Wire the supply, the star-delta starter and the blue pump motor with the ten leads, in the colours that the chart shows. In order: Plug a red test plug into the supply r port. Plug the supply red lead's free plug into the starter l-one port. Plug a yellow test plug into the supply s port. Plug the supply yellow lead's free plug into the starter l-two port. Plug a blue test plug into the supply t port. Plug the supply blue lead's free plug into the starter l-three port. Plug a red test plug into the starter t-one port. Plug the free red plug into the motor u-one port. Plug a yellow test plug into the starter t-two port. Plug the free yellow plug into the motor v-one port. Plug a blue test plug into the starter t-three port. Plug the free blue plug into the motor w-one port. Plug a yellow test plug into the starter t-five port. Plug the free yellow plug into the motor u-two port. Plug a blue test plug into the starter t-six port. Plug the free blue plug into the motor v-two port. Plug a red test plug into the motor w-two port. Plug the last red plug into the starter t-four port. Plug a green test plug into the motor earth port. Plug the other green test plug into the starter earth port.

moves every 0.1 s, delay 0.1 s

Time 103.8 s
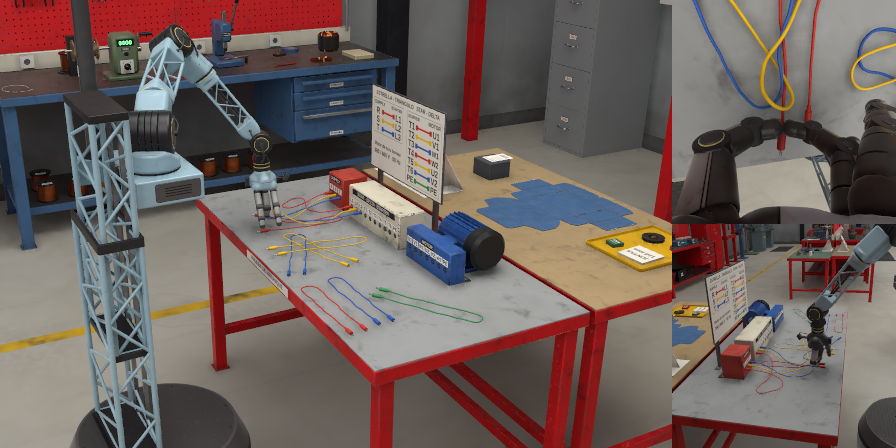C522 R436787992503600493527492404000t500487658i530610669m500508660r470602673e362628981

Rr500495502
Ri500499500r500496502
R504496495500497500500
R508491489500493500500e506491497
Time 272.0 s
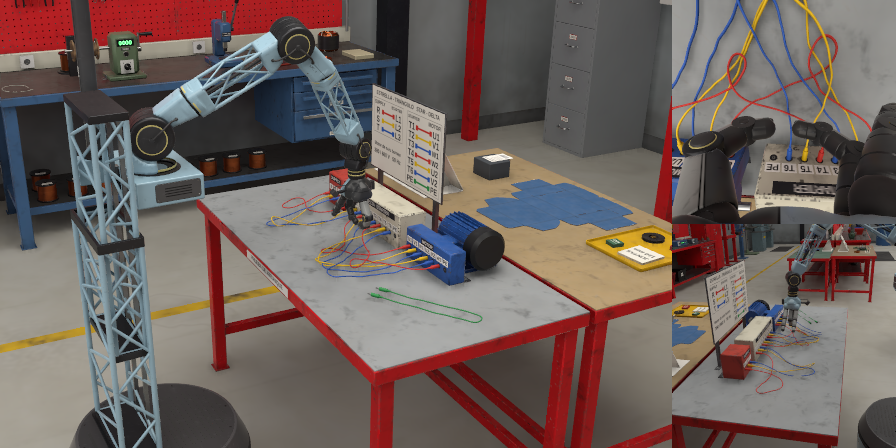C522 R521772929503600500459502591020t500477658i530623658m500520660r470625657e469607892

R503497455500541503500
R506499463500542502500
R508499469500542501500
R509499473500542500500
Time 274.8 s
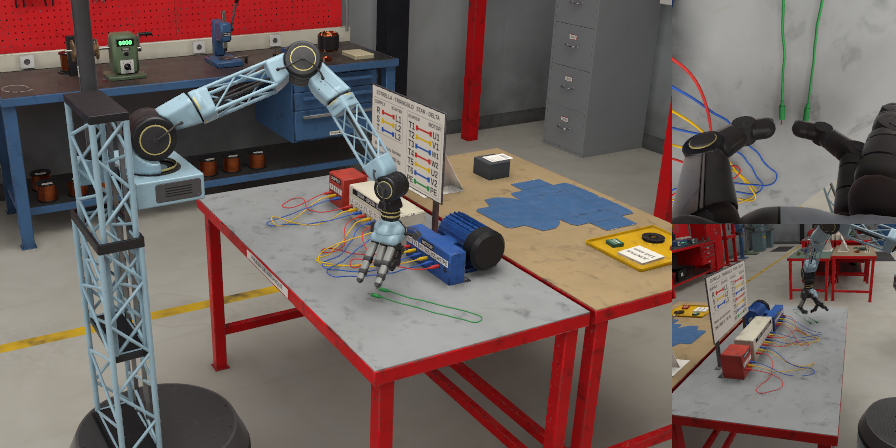C522 R542780856498600498446497416020t500477658i530623658m500520660r470625657e476627901

hold
R500501500
R500506500
R501514500500498500500
R502524499500497500500
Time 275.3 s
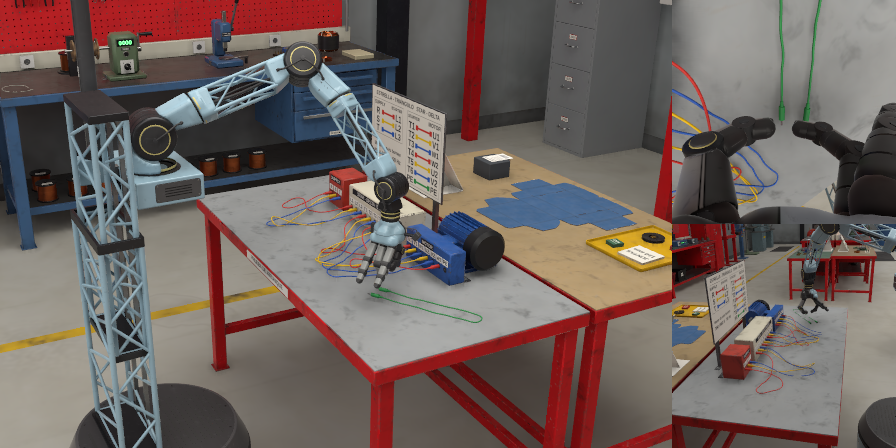C522 R542781856498600498446497416020t500477658i530623658m500520660r470625657e476628901

R503532498499496500500e510525496
R502531498500497499500e508524499
R501526500500498499500e506519499
R499517500
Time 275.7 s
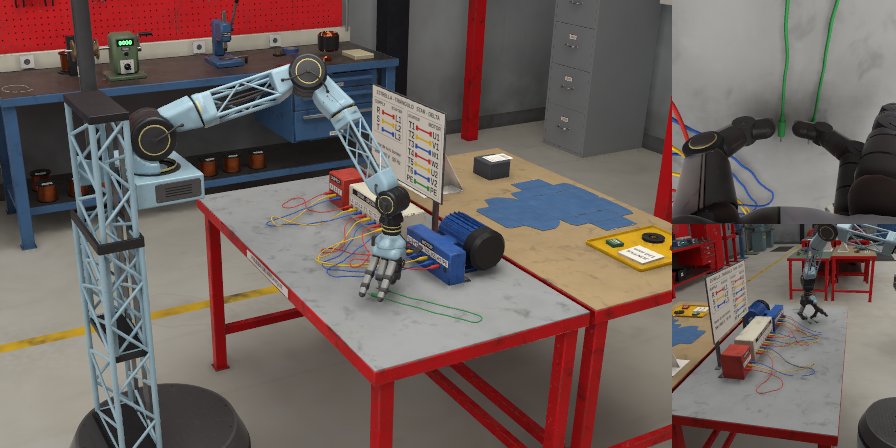C522 R544793856498600497450497413020t500477658i530623658m500520660r470625657e480637900

R500510500
R500505500
hold
hold
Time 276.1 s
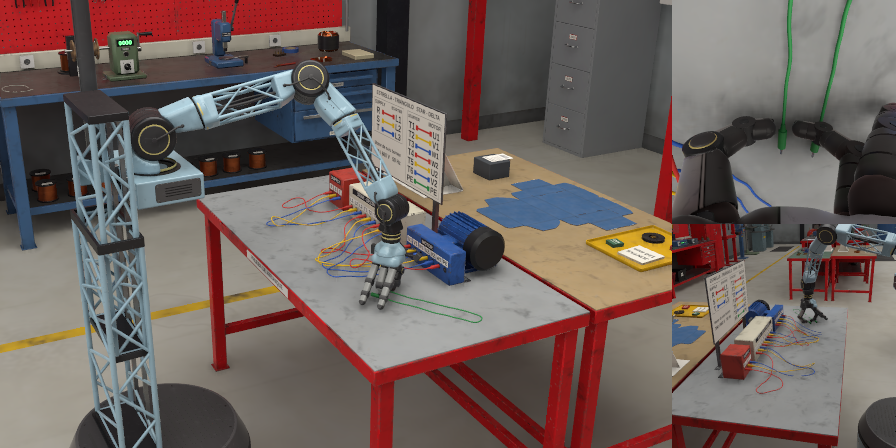C522 R544798856499600497451497413019t500478657i530623658m500520660r470625657e481641899

Ri500501499
Rt500503501m500496501
Rt500504501
Ri500502498m500495500
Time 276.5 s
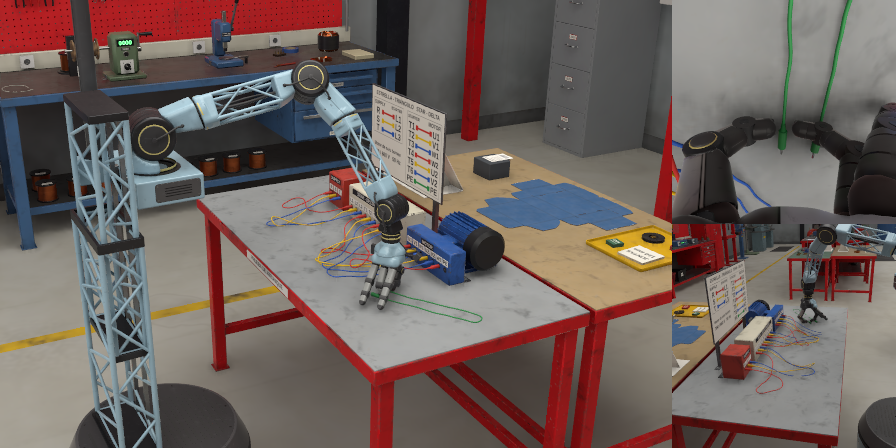C522 R544798856499600497451497413018t500478657i530623659m500520660r470625657e481641899

Rt500503501m500495500
Rt500503501m500495500
Rt500503501m500495500
Rt500503501m500495500
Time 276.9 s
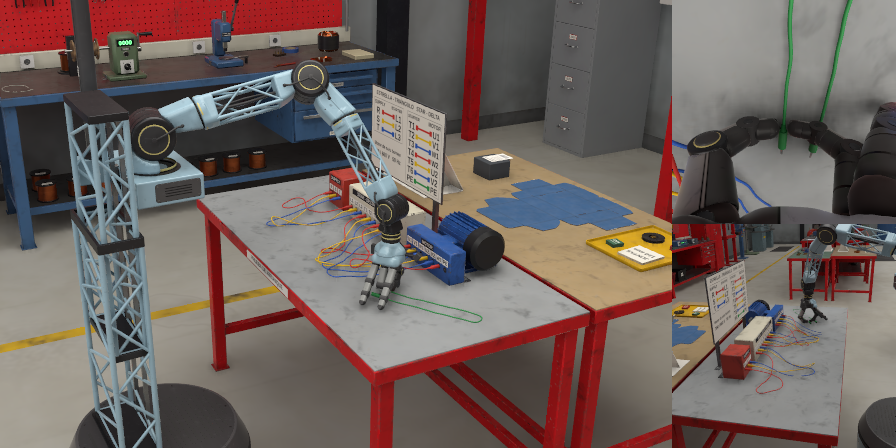C522 R544798856499600497451497413008t500482657i530622660m500514660r470625657e481641899

Rt500503500m500495500
Rt500504500m500496500
Rt500501499i500502498m500497498r500499501
Rt500505498i500499501m500491495r500495504
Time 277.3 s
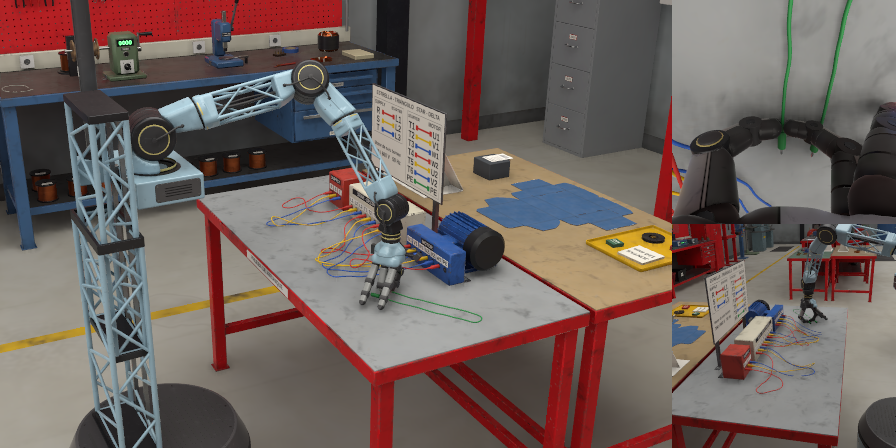C522 R544798856499600497451497413001t500485658i530622660m500509661r470625657e481641899

Rt500503498i500497503m500494496r500493506
R500497499m500495497r500494505
R500491499t500502499r500494505
R500483500
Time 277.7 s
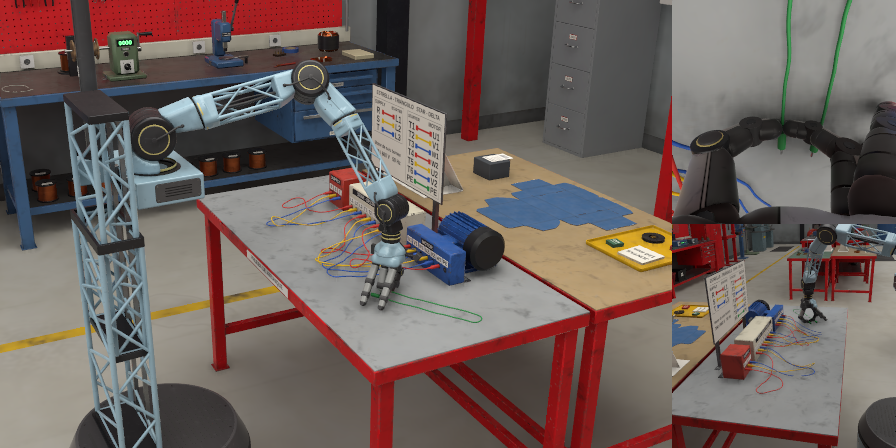C522 R544798856499600497451497413000t500485657i530619662m500509660r470619662e481641899

R499476500i500498501r500495503
R500477500i500496503m500495498r500496503
R500483500t500503499i500493505r500494504
R500492500i500492505r500492505
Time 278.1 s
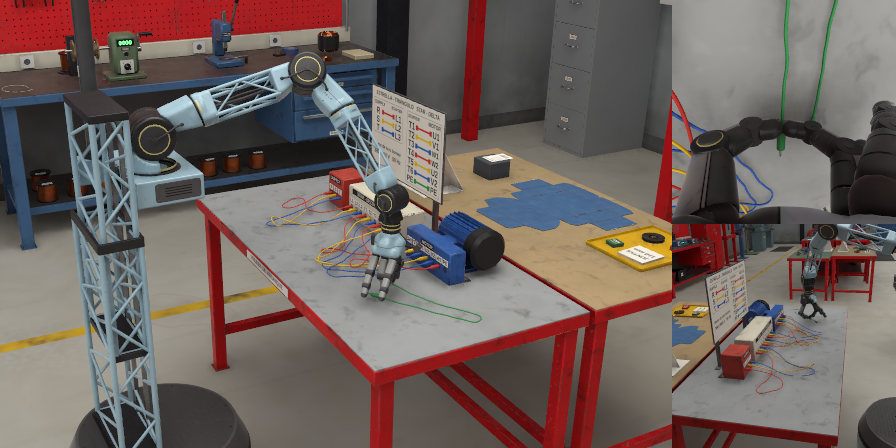C522 R543789856499600497451497413000t500486657i530616664m500508659r470613666e479634900

R500497500i500492505m500495497r500492505
Rt500504498i500492505m500494497r500492505
Ri500492505r500493504
Ri500492505
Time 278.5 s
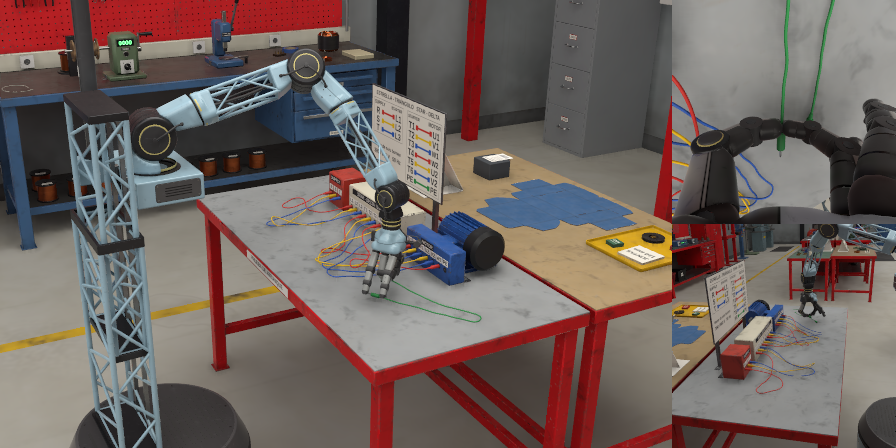C522 R544787856499600497451497413000t500486657i530607670m500507660r470605672e478633900

R500499500500496500500
R501498500499489500500r500497501
R502496501498480501500r500497501
R502494501498471501500t500505498m500492496r500497501
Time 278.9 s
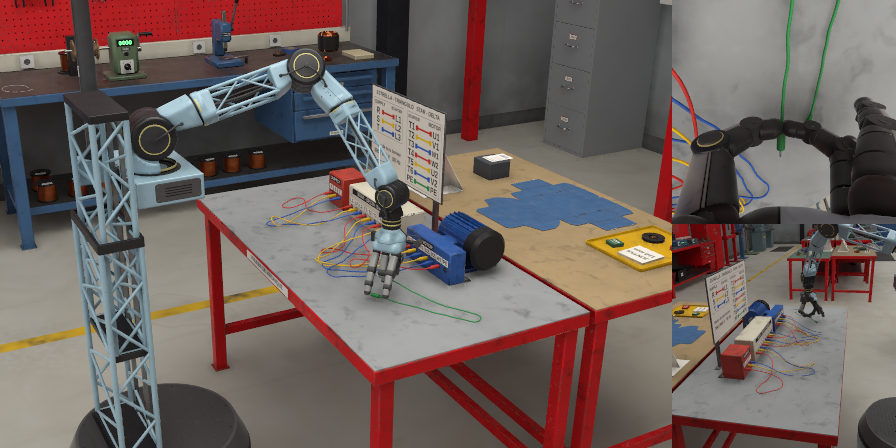C522 R544787856499600497457497410000t500486657i530599675m500507660r470599675e478632900

R502493501498464500500t500506497m500491495r500497501
R502492500497461500500m500490494
R502492501497461500500t500507496m500488493
R503493502497461499500t500508496m500487492
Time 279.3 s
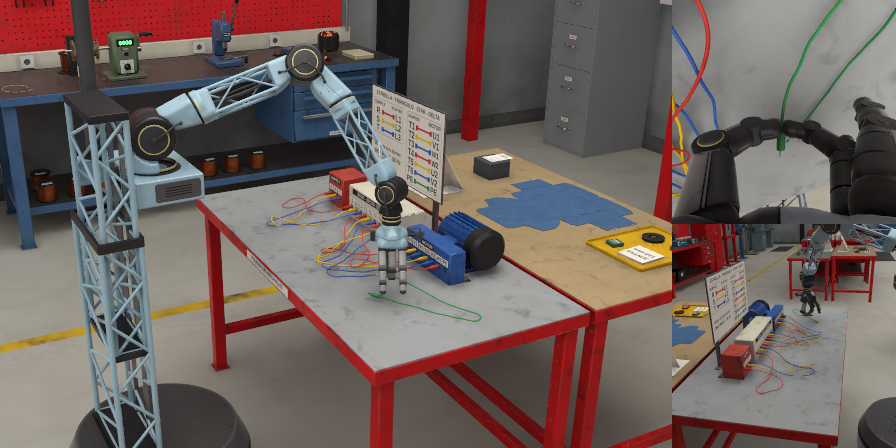C522 R545784856501600493506493400000t500486658i530599675m500507660r470595676e477627896

R503493501497460498500
R503494500498460498500t500509495
R504495501498460498500
R505496501498460498500
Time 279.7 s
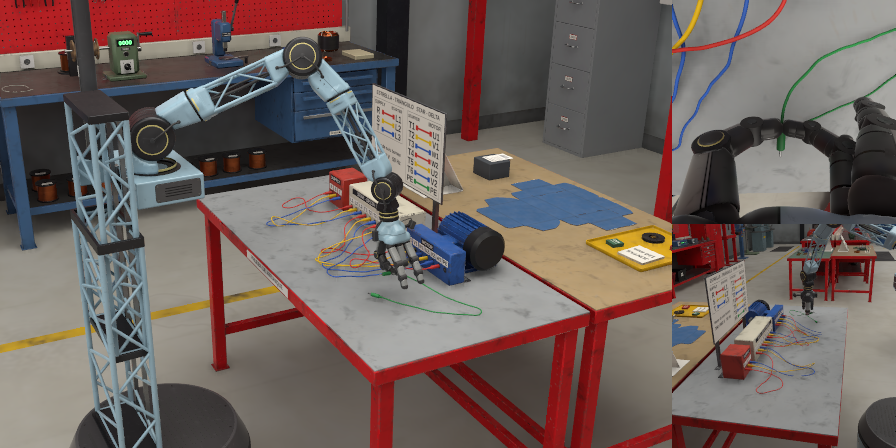C522 R546782856509599492561488422000t500486658i530599675m500507660r470595676e476620888

R505497501499460498500
R506497500500461497500
R507497500500461497500
R507498500501460497500
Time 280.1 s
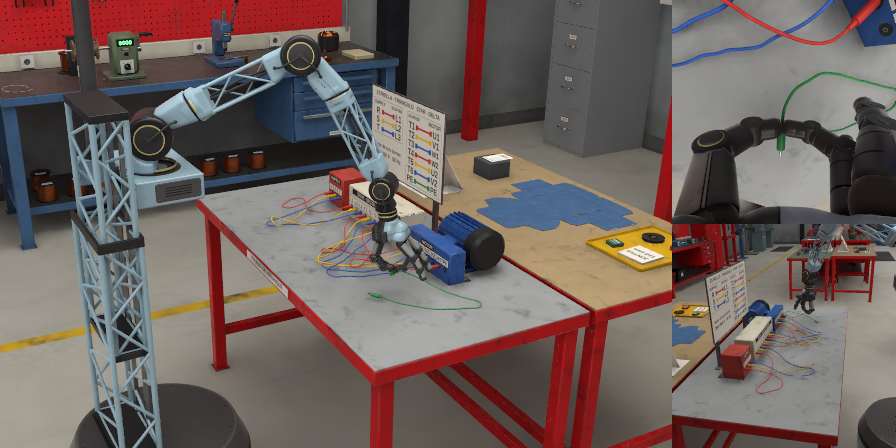C522 R549780857516599497594484471000t500486658i530599675m500507660r470595676e476615872

R508499501501460497500
R508499499502460497500
R508499500503460497500
R508499499503461498500
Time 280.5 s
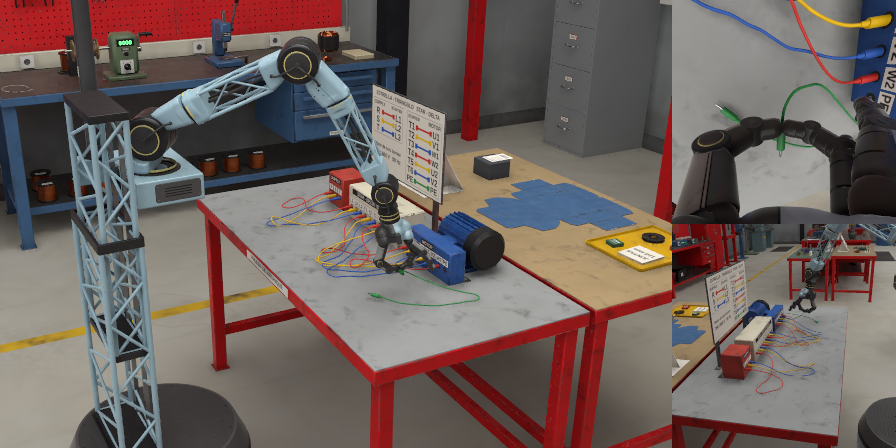C522 R552779858519598508593479530000t500486658i530599675m500507660r470595676e476615850

R507499499503461498500
R508499500504460498500
R508500500504460499500e498530456
R509500499504460500500
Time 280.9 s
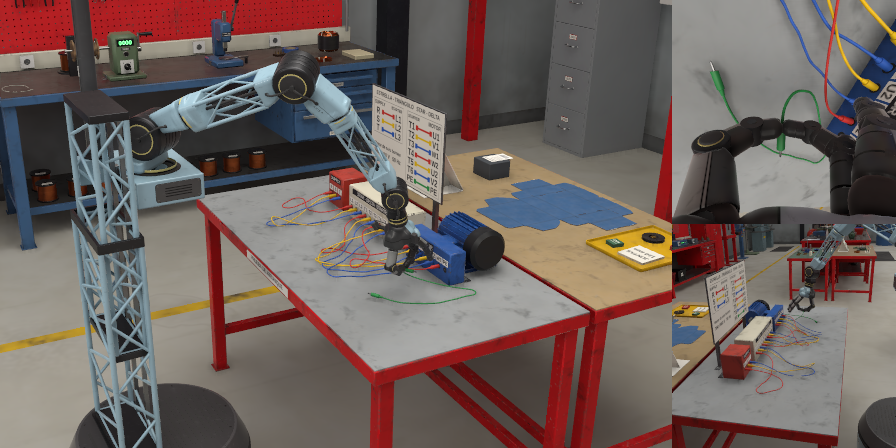C522 R555779858514597521560475576000t500486658i530599675m500507660r470595676e474623827

R510501502504460500500
R511501502504461500500
R513503503503461501500
R516505505503461501500
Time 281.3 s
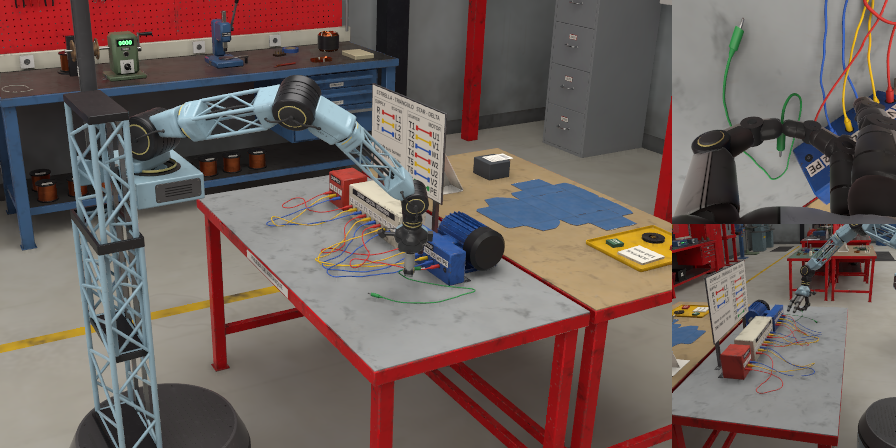C522 R559778858498595530506470595000t500486658i530599675m500507660r470595676e476638816

R521511509503468501500
R525516512502477501500
R526518514500484501500
R522514513499492500500
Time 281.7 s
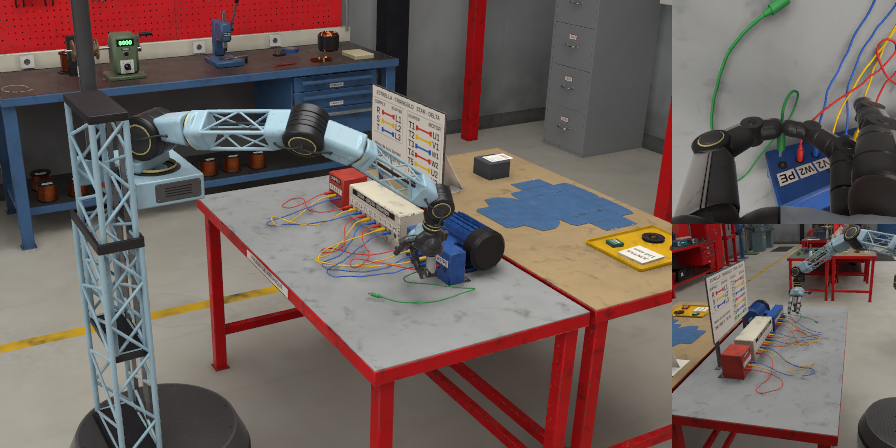C522 R568782861482594530462466586000t500486658i530599675m500507660r470595676e482659823

R515510510499497500500
R507504505
Rt500507496m500489493r500499500
R501500500500501499500t500505498m500493496r500499501
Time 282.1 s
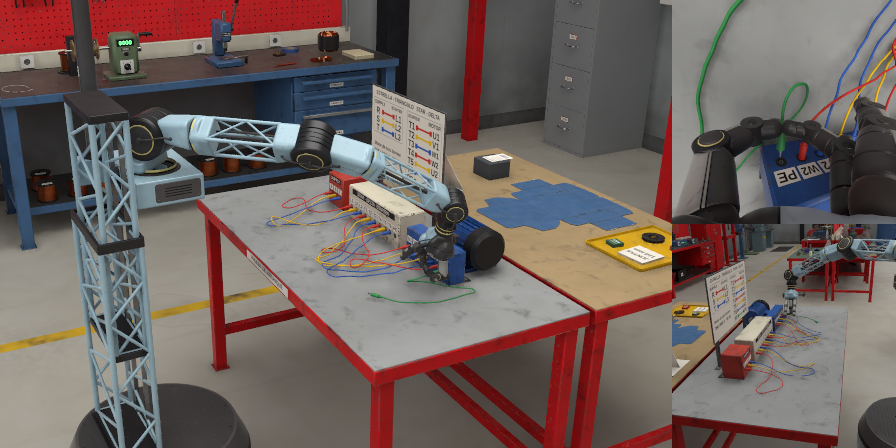C522 R575787865479594528455465582000t500486658i530599675m500507660r470595676e486671833

Rt500504498
R500500500
R500499501
R502499502
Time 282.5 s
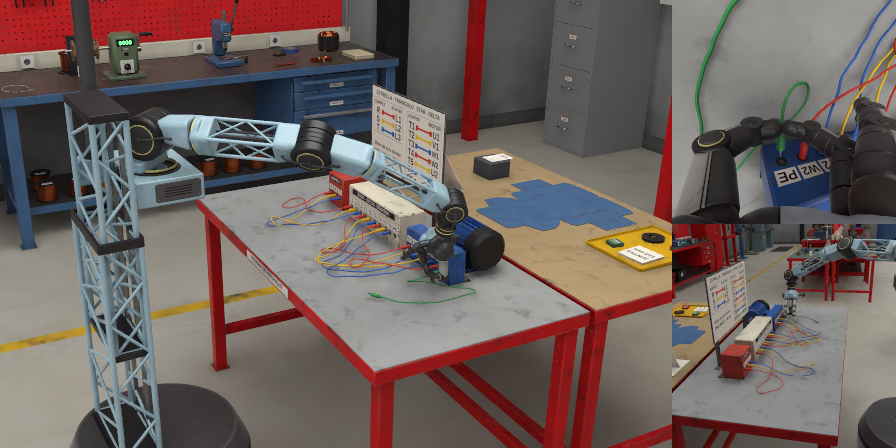C522 R575787865480594528455466583000t500486658i530599675m500507660r470594677e486671833

R504500503
R504502504
R504502504
R504502503
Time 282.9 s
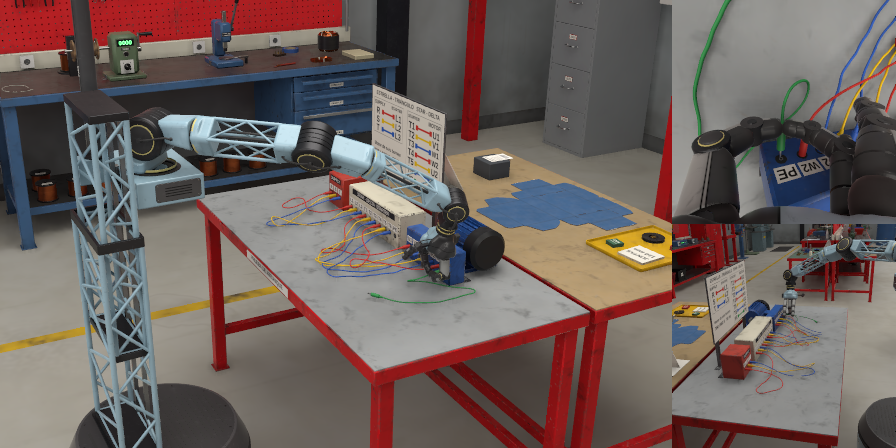C522 R576787866480594528455466583000t500486658i530599675m500507660r470594677e487673834

R504502503
R504502504
R504501503
R504500502501499498500
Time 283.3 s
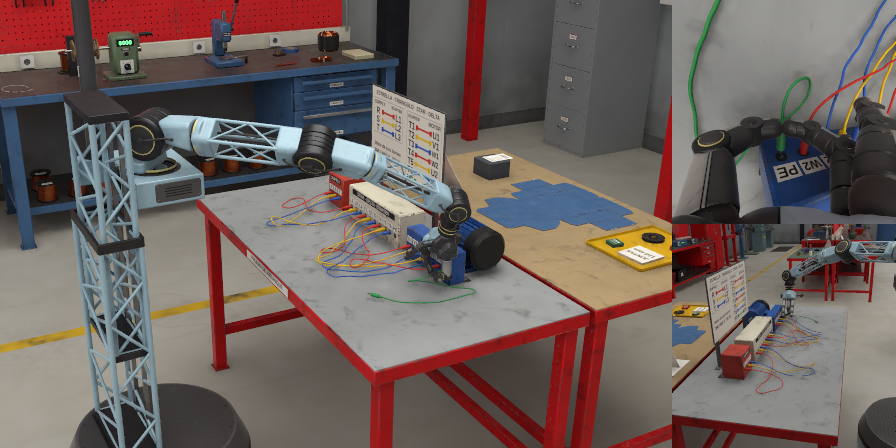C522 R578788867480594528455466583000t500486658i530599675m500507660r470594677e487676837

R503497502503498495500
R502494502504497492500t500505497m500492495r500501499
R502493501505496491500t500506496m500490494
R503494502504497493500t500507496m500489494
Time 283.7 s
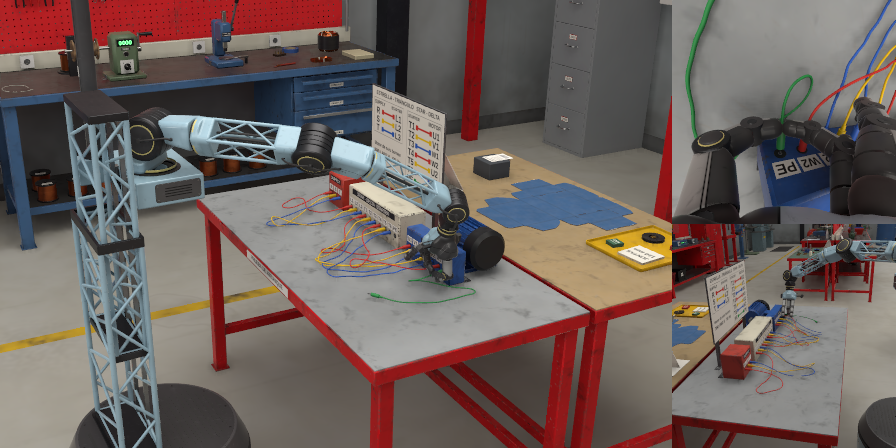C522 R579787868485594531451466580000t500486658i530599675m500507661r470594677e486672833

Rt500508495m500488493
R502498502501500499500t500509495m500486492
Rt500510494m500486491
R502499501
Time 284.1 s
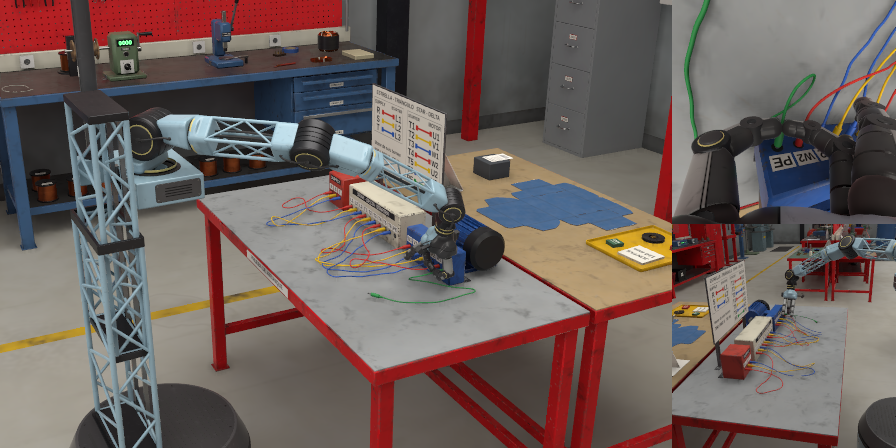C522 R579786868489594533447466578000t500485659i530599675m500507661r470595676e485670829

hold
hold
hold
R503498502
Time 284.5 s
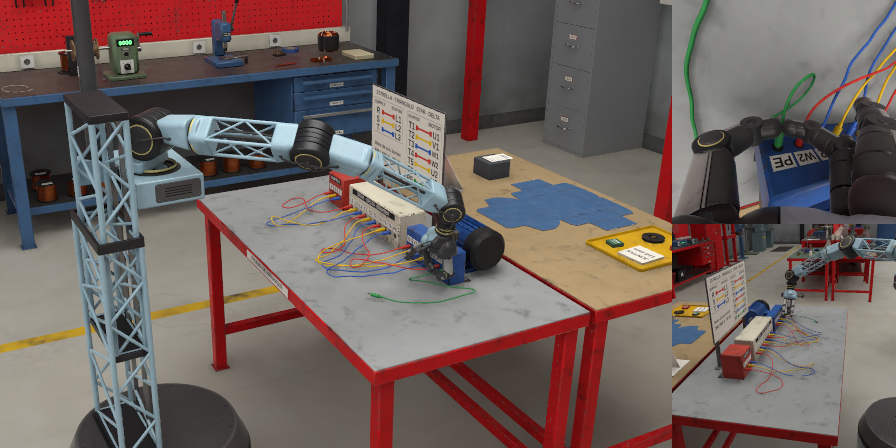C522 R580786868489594533447466578000t500486659i530599675m500507661r470595676e485670829

R505498503
R507498504
R508498505
R508498505
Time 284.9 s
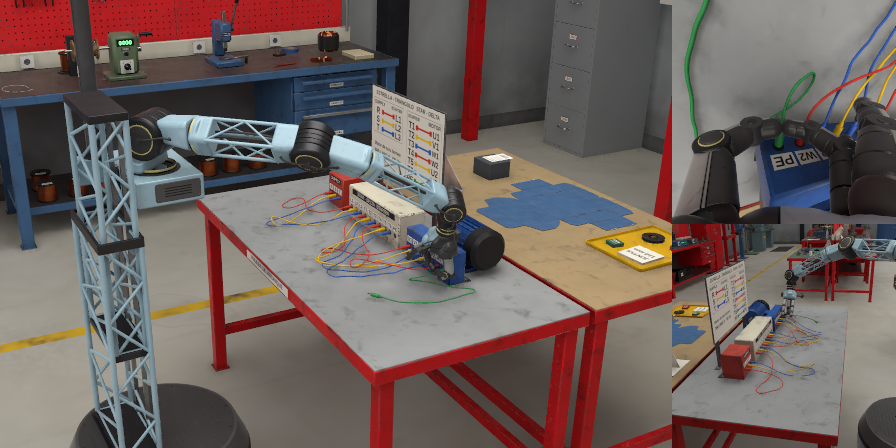C522 R581786869489594534447466578000t500486659i530599675m500507661r470595676e485671830

R506499504
R504498503
R502498502
R501498501
